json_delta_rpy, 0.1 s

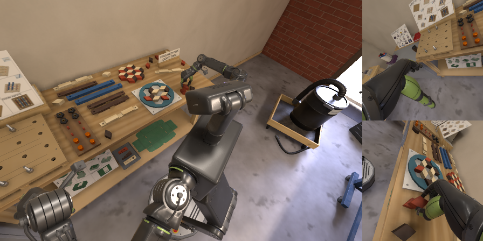R 383 -546 77, -1 -1 -100, 63 78 -1, 17, tips 15 24 124, 15 68 125, 6 45 63, -10 41 57, -22 41 51. L 331 427 284, 1 1 -100, -97 -26 -1, 96, tips 15 12 123, 21 -106 124, 4 -106 125, -13 -107 122, -28 -104 102. Base. Camera 11 356 889, 22 -58 -79, -85 -51 14

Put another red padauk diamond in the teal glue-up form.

{"right": {"position": {"x": 8.2, "y": 20.7, "z": -0.7}, "rotation": {"roll": 0.2, "pitch": -0.2, "yaw": 1.7}, "grip": 0.02}}
